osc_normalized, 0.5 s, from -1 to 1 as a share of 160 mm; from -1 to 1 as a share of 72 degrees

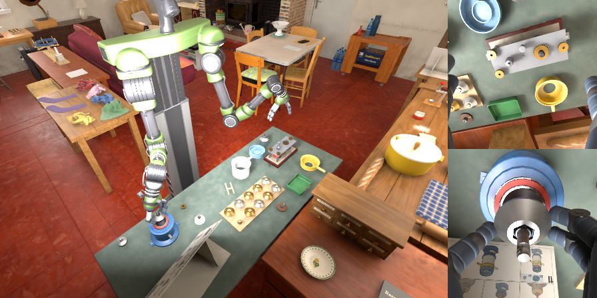R 362 -421 931, 0 1 -100, -37 93 1, 51, tips 0 -34 146, 12 34 147, -12 33 147. L 385 480 1067, 0 0 -100, 34 94 0, 126, tips 0 75 145, 12 -74 147, -12 -74 147. Base. Camera 1036 -610 1875, -55 51 -66, 70 72 -3

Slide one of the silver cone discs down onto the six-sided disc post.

[0.000, -0.006, -0.015, -0.001, 0.003, 0.033, 0.42, 0.000, 0.000, 0.000, 0.000, 0.000, 0.000, 0.000, 0.000, 0.000, 0.000, 0.000, 0.000, 0.000, 0.000, 0.000, -1.00, 0.000, 0.000, 0.000, 0.000, 0.000, 0.000, 0.000, 0.000, 0.000, 0.000, 0.000, 0.000]
